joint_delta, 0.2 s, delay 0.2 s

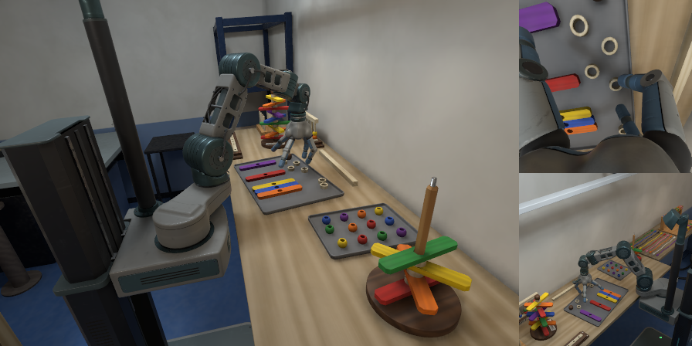R joints -57 24 28 91 0 61 83, 503 370 68, 0 0 -100, 65 -76 0, 148, tips 0 -126 136, 41 0 158, 0 41 158, -126 0 136. Torso joints 590. Base. Camera 177 -643 498, 14 90 -42, 98 -19 -8

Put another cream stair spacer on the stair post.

R488516513507499477501499t500501500i501500500m500500500r500500500 B500500500
